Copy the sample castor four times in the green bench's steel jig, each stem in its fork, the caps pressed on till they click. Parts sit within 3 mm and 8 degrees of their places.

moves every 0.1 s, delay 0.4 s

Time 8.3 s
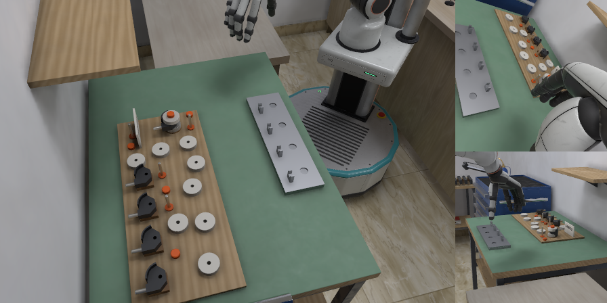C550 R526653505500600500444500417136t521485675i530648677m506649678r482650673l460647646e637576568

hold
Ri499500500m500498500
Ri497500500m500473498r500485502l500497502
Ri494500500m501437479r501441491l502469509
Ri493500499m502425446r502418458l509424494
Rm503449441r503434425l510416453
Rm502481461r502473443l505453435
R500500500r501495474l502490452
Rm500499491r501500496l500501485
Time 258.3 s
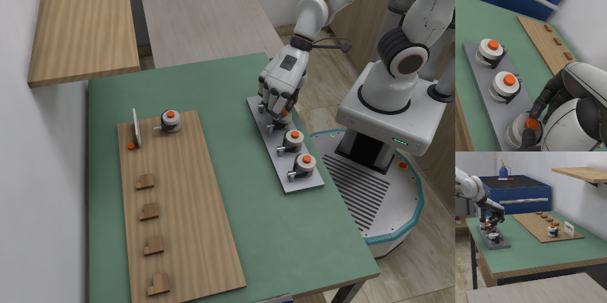C550 R542692446497600496439495421006t524547655i525586657m509562605r486557594l470555585e649578483

Rm500500496r500500496
Rt500504499i500496499m500500496r500501496l500501497
Rm500500496r500501497l500501497
Rm500501496r499501497
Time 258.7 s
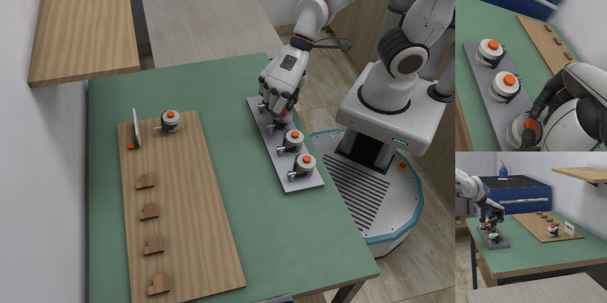C550 R542692446497600496439495421006t525546654i526585656m509561600r486557589l470556580e649578483

Ri501496498r499502498l500501498
R500500500t500502499i500498499m500501500r500501500l500501500
R500501500t500500499i499500500m500499502r501499501l500499501
R500501500t500499500i500501500
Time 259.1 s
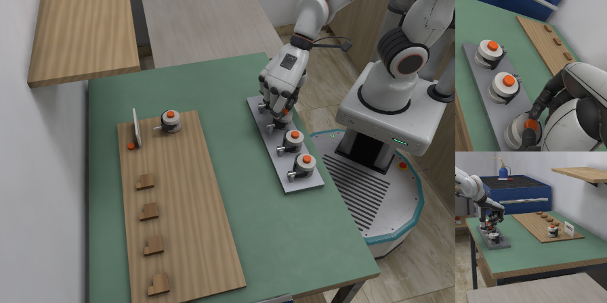C550 R542691446497600496439495421005t524546655i525584657m509562594r486557584l470557576e649578483

Rt500498500i500502500
R500495500t500498500i500502499
R500486500t500497500i500503500
R493478498500501500500t500492500i499509499m500500504r499499503l501500502
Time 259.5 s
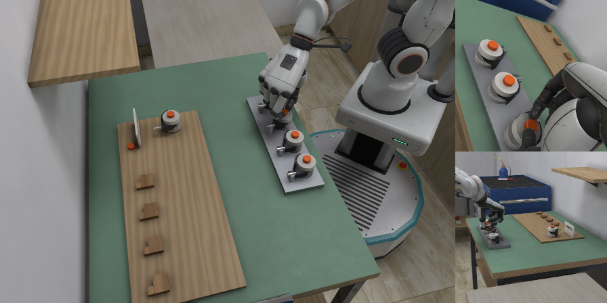C550 R542691446497600496439495421006t524546654i525585657m509562593r487557584l469557575e649578483

R481474496501504499500t499487502i498513499m500500508r499500506l500500504
R466478493501507498500t496485511i497516508m500500508l500500505
R454487491501509498500t496487517i497516519m500500506r500501505l500500504
R447494489501511499500t499487517i499511518r500500503
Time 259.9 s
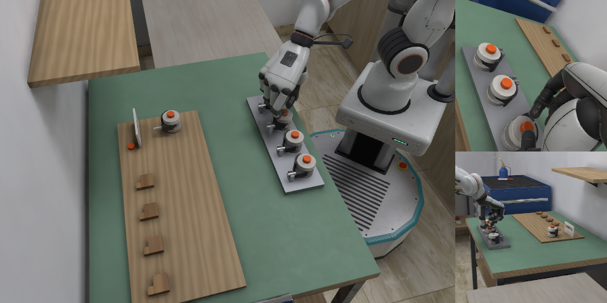C550 R542688446497600496439495421011t524543654i525588657m509562594r487557584l469557576e650578483

R446498489501513499500t502486510i500514510m500501502r500500503l500500502
R446500489501514499500t501483504i500515503
R444500488501515500500t502489501l501499502
R444500488501515500500t502494500
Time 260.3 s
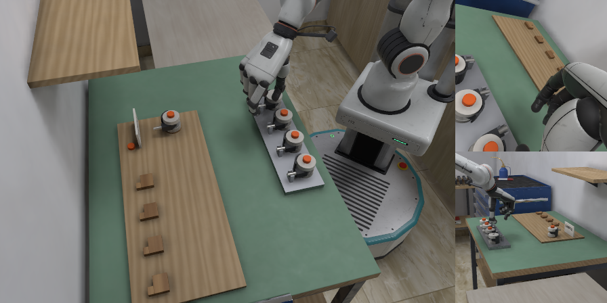C550 R526680443500600498430498428041t520524670i521611672m509561604r486557591l469557582e642577483

R446499489501515500500t499499500
R446499489502515500500
R445499488502516500500t498500500
R445500488501515500500
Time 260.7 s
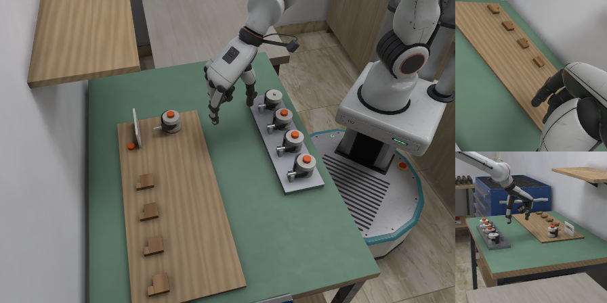C550 R501680438504600500417503445067t523506677i521627678m509562605r486557593l470556584e620577480

R446500489501514500500
R446502489502513500500
R447504489502512500500
R453510491501510501500
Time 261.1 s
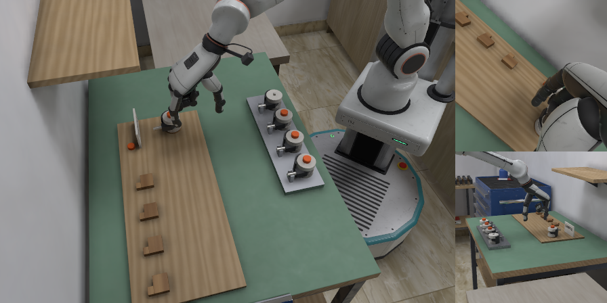C550 R478680434508600501406508466067t521506677i521627678m509562605r486557593l470556584e600582475

R463518494501508501500
R477522496501505501500
R491521498
R498514500
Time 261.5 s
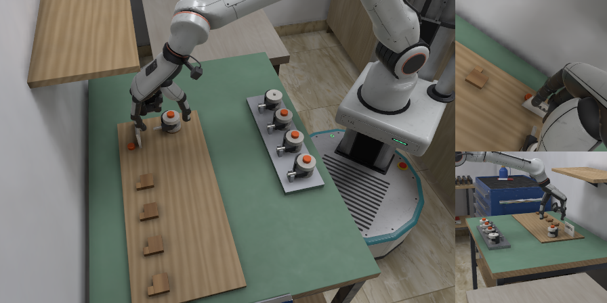C550 R454681430512599501402512484067t521506677i521627678m509562605r486557593l470556584e579595468

R501506500
hold
hold
R501499501500501501500
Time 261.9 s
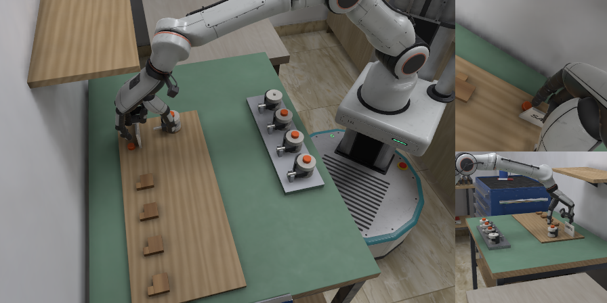C550 R445690428512599501401512490067t521506677i521627678m509562605r486557593l470556584e568605464

hold
R502499500
hold
R502502500
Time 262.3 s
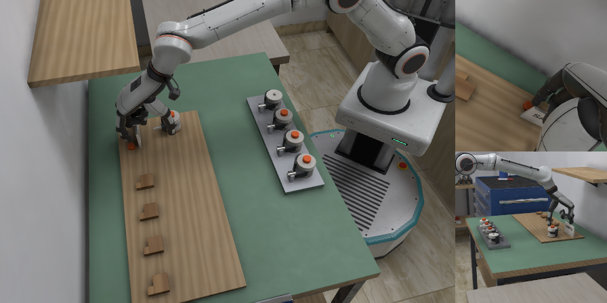C550 R445691428511599501401511491067t521506677i521627678m509562605r486557593l470556584e568605464

R502506500
R503509499
R502508499
R501505500
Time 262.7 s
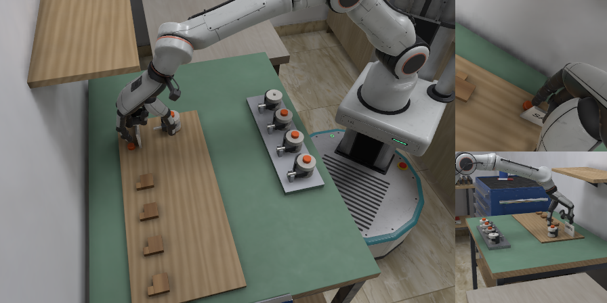C550 R445691428510599501401511491067t521506677i521627678m509562605r486557593l470556584e569605464

hold
R503502499
R504502495i500502500
R504502490
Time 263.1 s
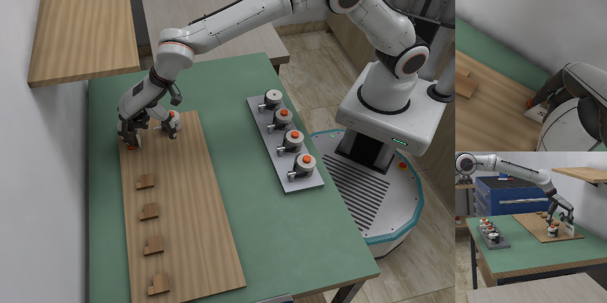C550 R446695428510599501401510491067t521506677i521626678m509562605r486557593l470556584e568605464

R505502487i501501501
R505502488
R505502489i502499501
R505502492
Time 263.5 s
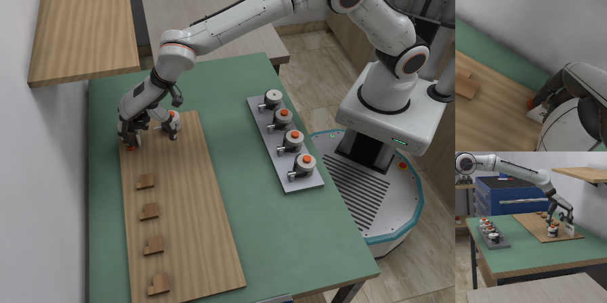C550 R446695427509600501401510491068t521506677i520628678m509562605r486557593l470556584e569605463

R504502496
Ri501498500
hold
Ri501498500
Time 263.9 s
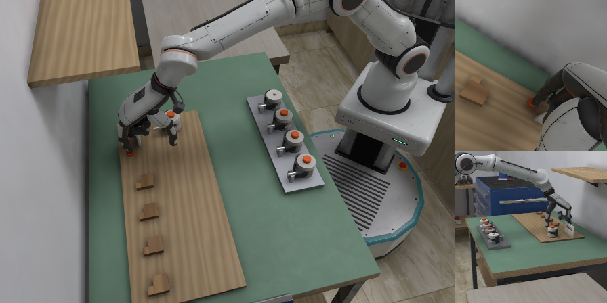C550 R447695421509600501401509491069t521506677i521629678m509562605r486557593l470556584e569605461

Ri501498500
hold
Ri500498500
hold
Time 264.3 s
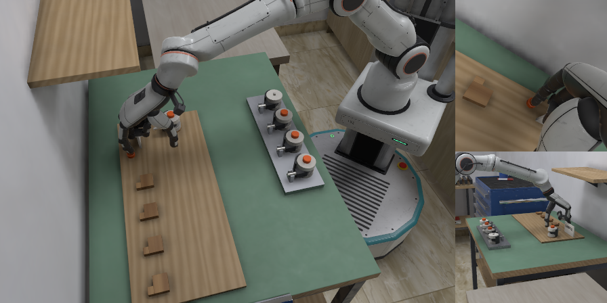C550 R447695421509600501401509491068t521506677i522628678m509562605r486557593l470556584e569605461

R502500501t500506500i499494500
R502496501t500511500i499489500
R502490501t500512500i500488500
R501483501t500510498i500488493
R498476501500499501500t500509492i501488485
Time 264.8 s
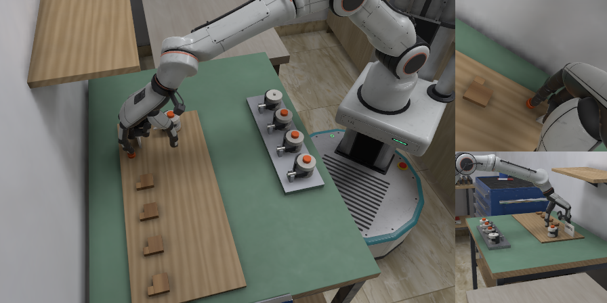C550 R447695421509600501401509491067t521506677i522627678m509562605r486557593l470556584e569605461

R495471500499498503500t501510484i502488480
R486472499498497507500t500506488i502490487
R474482498498495512500t500503491i501491495
R471503498498495512500t501507492i500497499
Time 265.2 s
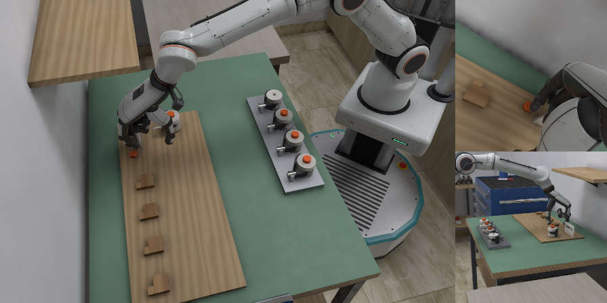C550 R447690421510599501401510491044t522521675i522609673m509562605r486557593l470556584e570605461

R477525498498495508500t501505496
R486536499499495504500t500502499i500498499m500500498r500500499l500500499
R493536500500497501500t500498499i500498500m499500500r500500501l500500501
R498529501500498499500t501502498r500500501
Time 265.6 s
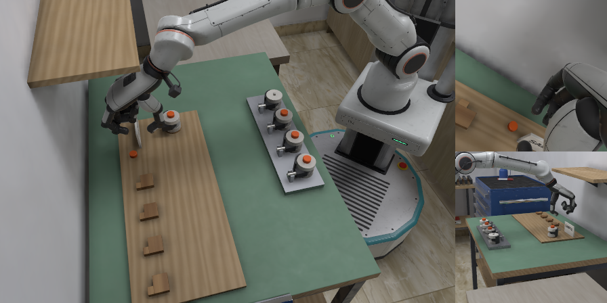C550 R438681420498600500401498485028t522530660i524595657m509562605r486557593l470556584e570604462

R500522500500499499500
R501513500t501506499m500500501
Rt500503499i500498499m501500500r500500499l500500499
Rt500502500i500499500m500500501
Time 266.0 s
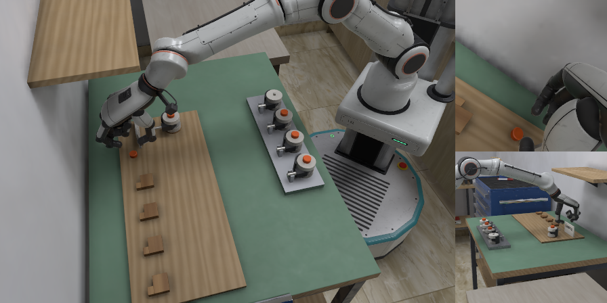C550 R432695420495600499402494479024t523533656i524594656m509562604r486557594l470556584e564610462

Ri500499500m500500501
Rt500502499i500497499m500500497r500501497l501500498
Rt501500500i500499500m500501500r500500501l501500501
Rt500501500i500501500m500500501r500500501
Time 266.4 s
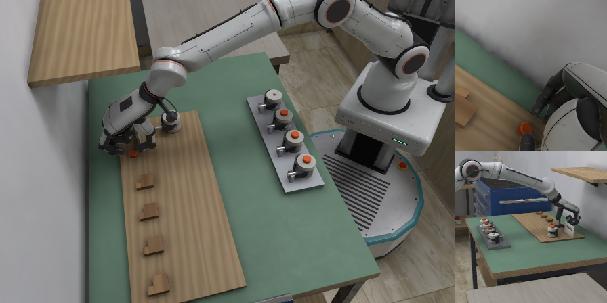C550 R432700420495600499402495478018t524538654i524594656m509562605r486557594l470556584e562613461

R502498501t500500501
hold
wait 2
R503504500
R504508499
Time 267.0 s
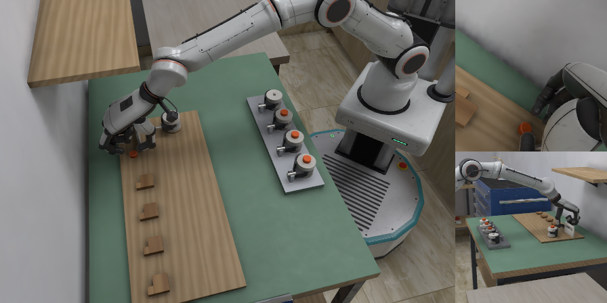C550 R432700420495600499402495479017t524539655i524594656m509562605r486557594l470556585e563613461

R503509499
R502507500
R501504501
hold
hold
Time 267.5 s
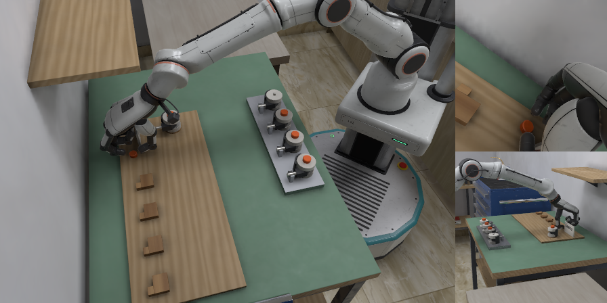C550 R433702420495600499402495478017t524539655i524594656m509562605r486557594l470556585e563613461

Rt500505500i500495500
R500501500
Ri500495500
Rt500502500i500495500
R501500501500500500500i500495500
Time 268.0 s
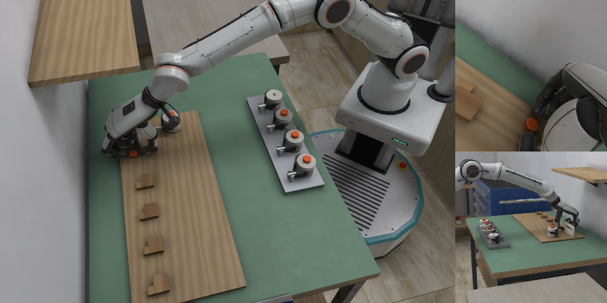C550 R433704420495600499402495479017t524539655i524594656m509562605r486557594l470556585e562613461

Rt500502500i500495500
Rt500503500i500495500
Rt501500500i500499500l500500499
Rt501502499i501498498m500500497r500500497l500500497
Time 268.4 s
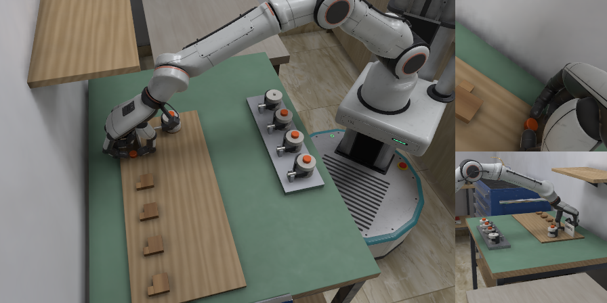C550 R433705419495600499402495479009t524544654i525588656m509562605r486557594l470556585e562614461

Rt501503499i501497498m500499495r500500496l501500496
R501500500t500504499i501495499r500500496l501501496
R501499500i500496499m500500495r500500496l501501496
R501494500t500504499i500496499m500500495r500500496l500501497
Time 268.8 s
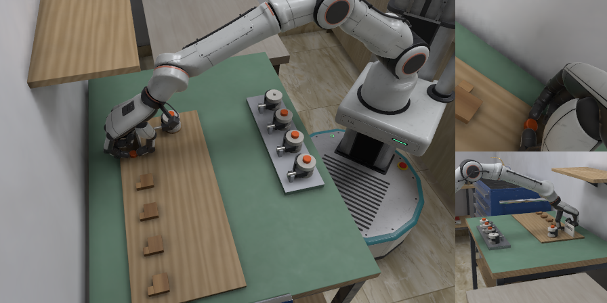C550 R433704420495600499402495479007t525545654i525585657m509562605r486557593l470556584e562614461

R502486500t500505499m500500496r499501496l500500497
R502474501500499500500t500503499i500497499m500500496r499501496l500501497
R504466502500498500500m500501497l500501497
R510459505500497500500m500502498r500502498
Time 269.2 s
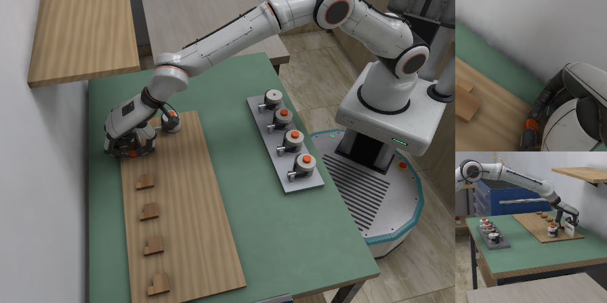C550 R433705420495600499402495479005t525546654i526584656m509561600r486557588l470557580e562614461

R519456509500496500500t500502499i500498499m500501500r500502500l501500500
R530463514500495500500m500500502r500501501l501499502
R539474518500494499500t501503499r500500502
R545486522500494499500i501497499m500500501r500500501l500500501
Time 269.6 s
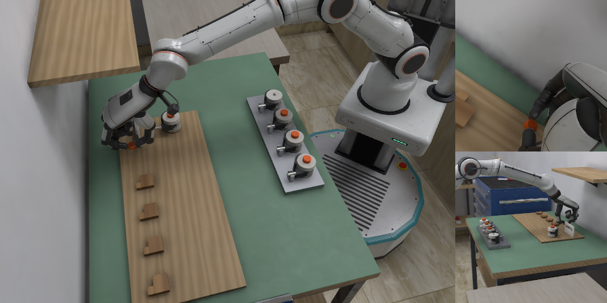C550 R434693420495600499403495476006t524546654i525584657m509562593r486558583l469558575e564611462

R548494524500494499500t501504499i501496498m500501499r500501499l500500499
R549499524500493498500m500501498r499501497l500501498
R549500523500493498500m500501497r499501497l500501497
R549500524500493498500t500504498m500501497r500501497
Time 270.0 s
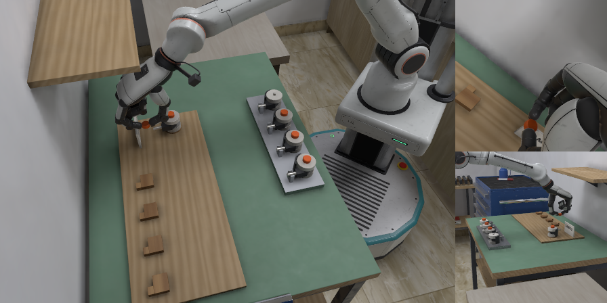C550 R447680426494600499405494469006t524546654i525584657m509562595r486559585l470557577e576597467

R550500524500492498500t500505498i500495498m500501497l500501498
R550500524500492498500r500501498
R548500523501493498500
R549500524501493498500
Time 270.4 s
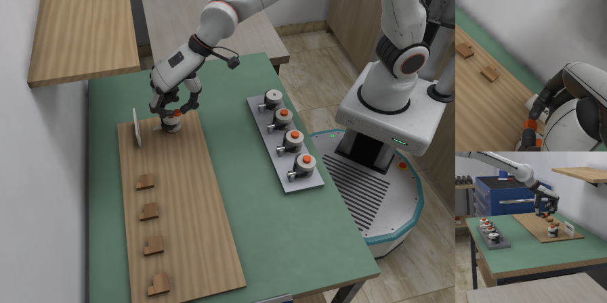C550 R468679436494600498409494460006t525546655i526584657m509563592r485560582l469559574e594585474

R549500524500492498500
R549500524500492497500
R548500524500493497500
R548500523500493498500
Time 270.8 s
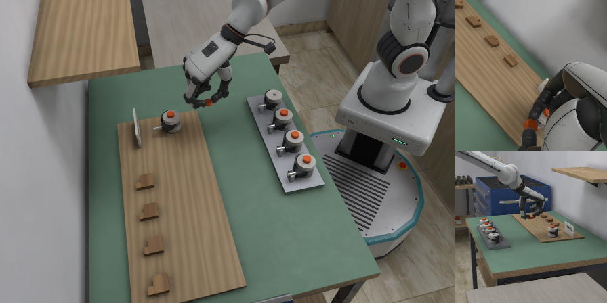C550 R489679446494600498414493450006t524546654i525584657m509564590r486561580l469559573e612578480

R548501523501494498500
R548502523501494497500
R545504522501494497500
R538510519501495498500
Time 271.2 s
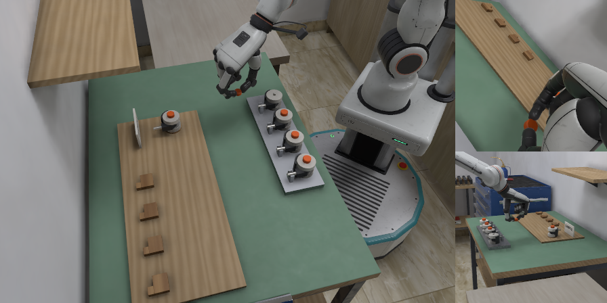C550 R508679454494600497419493442006t524546654i525584657m509564590r486561580l469559573e630576482

R530515515501497498500
R519517509500498497500
R510517504
R503511502
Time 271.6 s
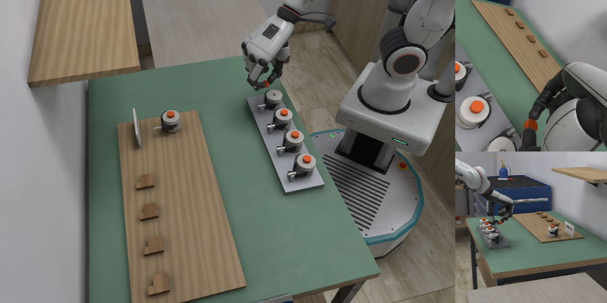C550 R531680465494600497425493434006t524546654i525584657m509564590r486561580l469559573e648578480

Rt501503499i501497499
R500500500501500499500m500499502r500500501l501499501
Rt501502499m500499504r500499503l501499503
Ri500497499m500499504r500498504l501498504
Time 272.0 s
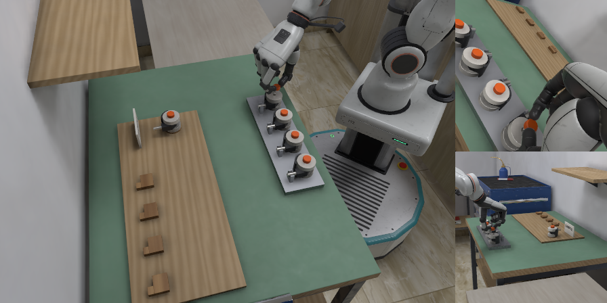C550 R538687468496600496426494433006t524546654i525584657m509564590r486561580l469559573e652578478

Rm500499504r500499504
Rl501499502
hold
R499501500
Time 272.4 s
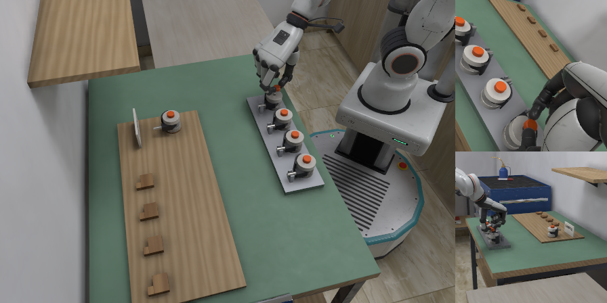C550 R538687468497600497426495433006t525546654i526584657m509563593r486560582l469558575e651578478

hold
hold
hold
R499502498
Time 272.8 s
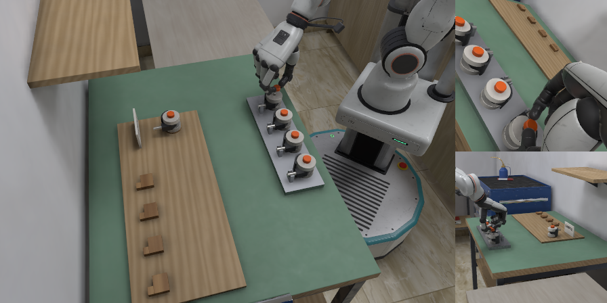C550 R538687468497600497426496433006t525546654i525584657m509562596r486559585l470557577e651578478

R498504498
R498505499
R499505499
R498505499
R497505500
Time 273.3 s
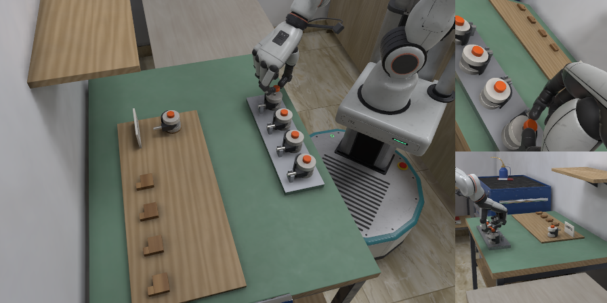C550 R537688468497600497426496433006t525546654i525584657m509562596r486559585l470557577e650578479

R498505500
R500504500500500501500
R501503500t500503500m500500501
hold
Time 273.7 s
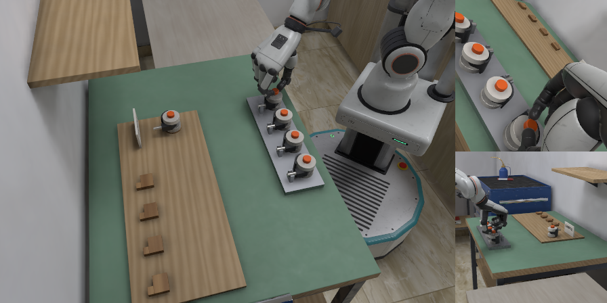C550 R537690467497600497426496433006t525546654i525584657m509562596r486559585l470557577e648578479

hold
hold
Rt500501499i500498499
R500499500t500500499i500499500
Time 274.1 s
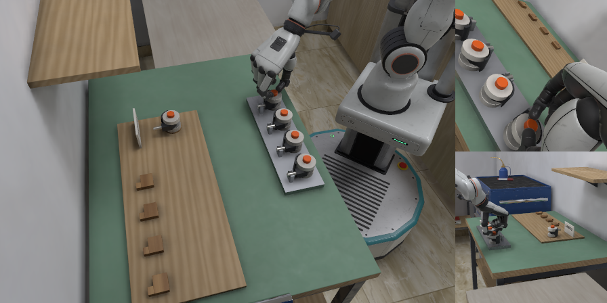C550 R536692467496600497426495433006t525546654i525584657m509562596r486559585l470557577e647577479

R500499500500499500500t500499500i500501500
R500498500t500499500i500502500
R500492500t500498500i500503499
R501486501500501500500t500497500i499503500
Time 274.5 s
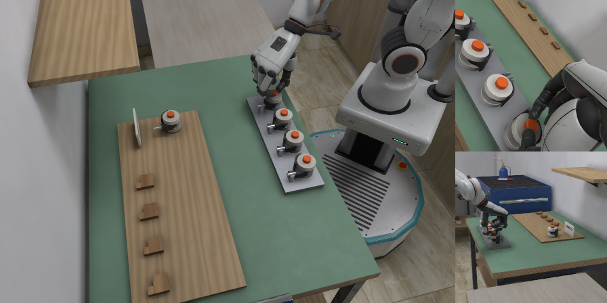C550 R536692467496600497426495433007t525545654i525584657m509562596r486559585l470557577e647577479

R509489509t500497500i499505500m500500503r500500503l500500502
R517497515t500499500r500498504l501498504
R513503512m500500503r500497505l501498504
R505507504m500500503r500498504l501499503
